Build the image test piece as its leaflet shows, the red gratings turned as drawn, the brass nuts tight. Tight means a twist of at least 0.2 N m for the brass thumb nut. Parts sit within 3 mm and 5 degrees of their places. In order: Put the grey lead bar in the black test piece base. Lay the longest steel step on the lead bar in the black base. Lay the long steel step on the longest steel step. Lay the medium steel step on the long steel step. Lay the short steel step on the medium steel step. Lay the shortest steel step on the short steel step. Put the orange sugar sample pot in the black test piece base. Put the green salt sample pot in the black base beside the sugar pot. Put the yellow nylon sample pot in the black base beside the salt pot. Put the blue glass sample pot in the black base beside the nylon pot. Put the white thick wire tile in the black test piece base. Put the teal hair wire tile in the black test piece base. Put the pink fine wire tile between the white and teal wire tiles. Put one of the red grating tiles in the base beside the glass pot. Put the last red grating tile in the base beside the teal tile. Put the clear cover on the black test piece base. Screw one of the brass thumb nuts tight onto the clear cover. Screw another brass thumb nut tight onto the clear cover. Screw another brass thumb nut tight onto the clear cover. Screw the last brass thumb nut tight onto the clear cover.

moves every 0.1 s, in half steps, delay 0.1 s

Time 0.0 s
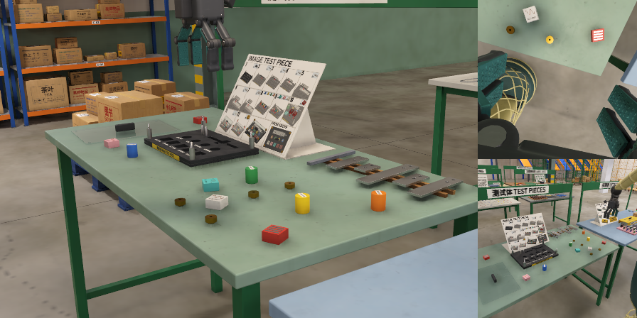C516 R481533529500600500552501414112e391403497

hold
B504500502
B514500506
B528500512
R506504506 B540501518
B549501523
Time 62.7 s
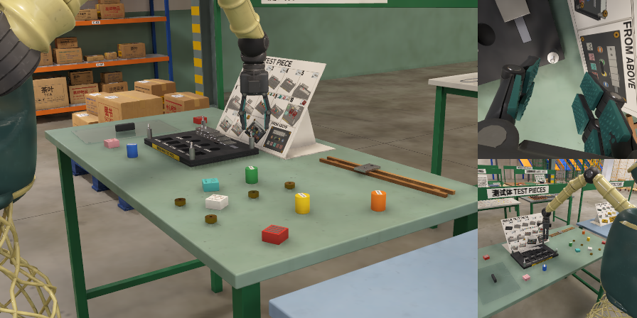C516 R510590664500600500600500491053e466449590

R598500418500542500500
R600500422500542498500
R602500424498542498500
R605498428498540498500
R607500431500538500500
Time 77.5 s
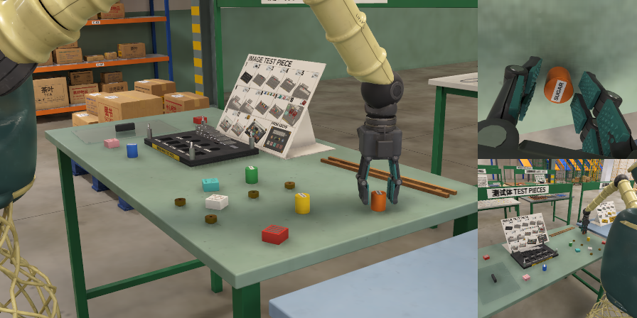C516 R571607551499600500600501499046e501460512

R498500500500500500470
hold
hold
R498496500
R498486500
R500470502
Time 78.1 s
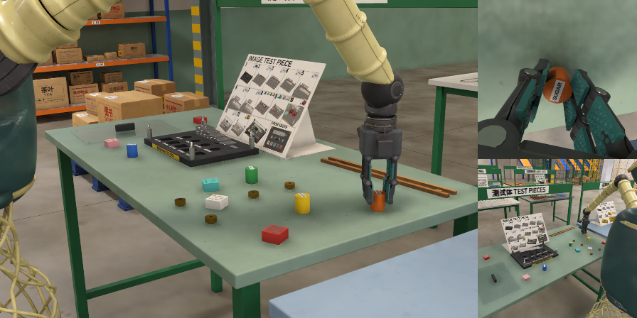C516 R571607551499600500600501499029e501460512

R498450502
R498438500
R498458500
R498486502
hold
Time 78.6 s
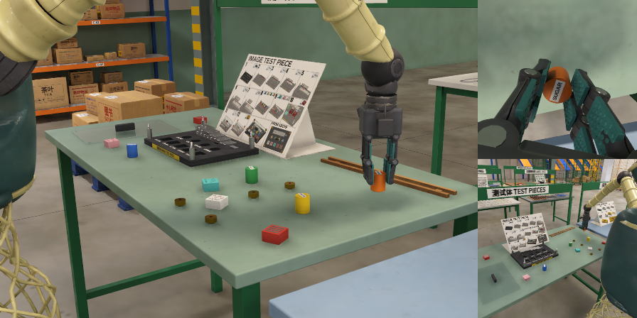C516 R571596551499600500600501499029e497454510

hold
hold
Re502508476
Re506520451
R500500498e507526441
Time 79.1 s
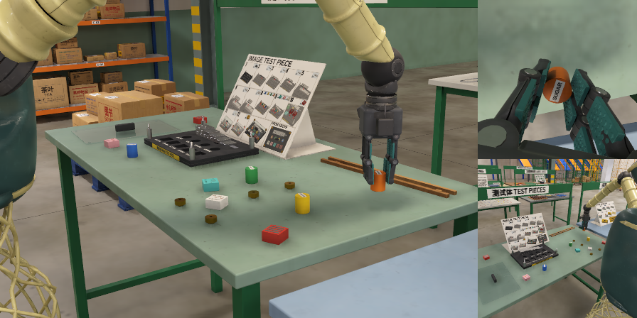C516 R571596551499600500600501500029e497455508

Re507528441
Re507532441
Re506534443
Re506538443
Re506540443
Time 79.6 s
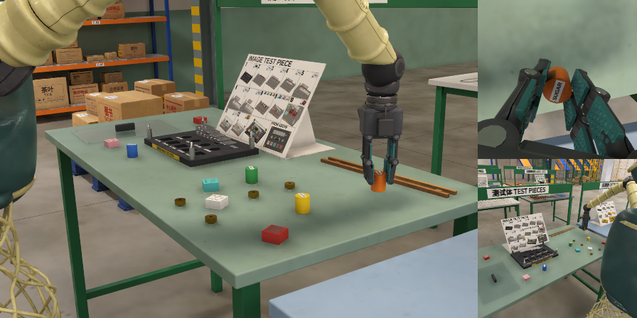C516 R571596551499600500600501500029e499463492

Re506544445
Re504546448
Re504548452
Re504550454
Re503552456
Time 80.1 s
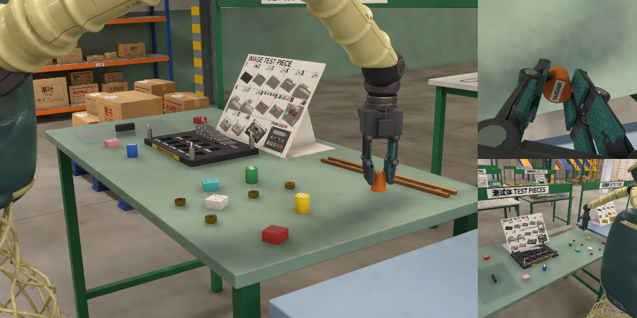C516 R571596551499600500600501500029e500475478

R496496504502502500500e501540468
R489486515502506500500e497502492
R474478532500512500500e499476518
R451478566498522498500e501466536
R431484594498530500500e504462554
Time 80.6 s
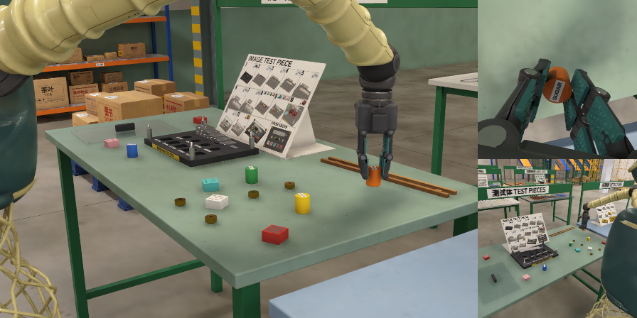C516 R568593555499600500600501492029e501480473

R422490606500536500500e507458570
R420496609500540500500e506460576
R420498607500544500500e504464582
R424500604502546502500e501464588
R426502600502548502500e497462594
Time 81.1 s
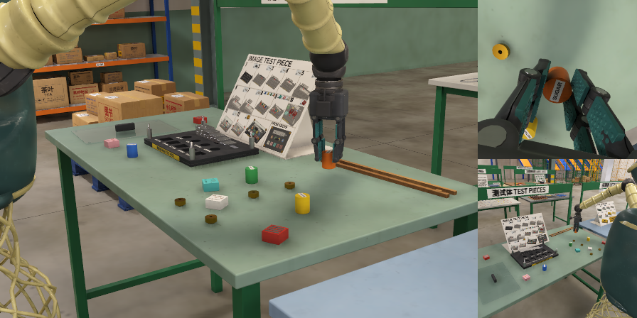C516 R547591584500600499590499456029e502468493

R426502600502550502500e494464601
R424500604502552500500e488464605
R422498606500552500500e483464612
R422498604500554500500e475466614
R426498604502556500500e469468615
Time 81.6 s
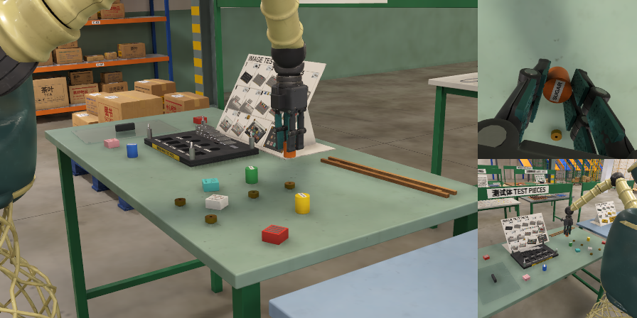C516 R526592613500600499559499419029e499457523

R426500602502556500500e463472615
R424498602502556500500e457476616
R422498604500556500500e451480616
R424498606500556500500e445482615
R424500604502554502500e440488611
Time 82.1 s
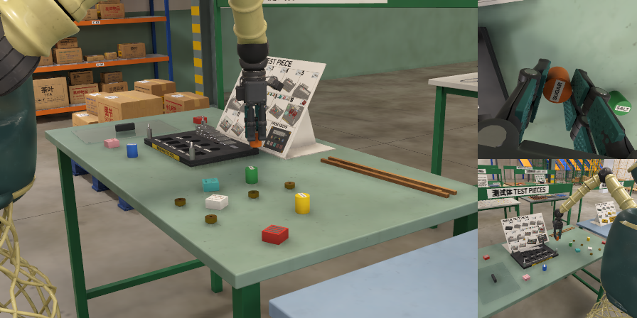C516 R505591641500600499508499400029e487450556

R424500602502554500500e436492605
R424498600500554500500e434496601
R426498602500552500500e431500598
R426500604502550500500e429506594
R424500602502548500500e427510590
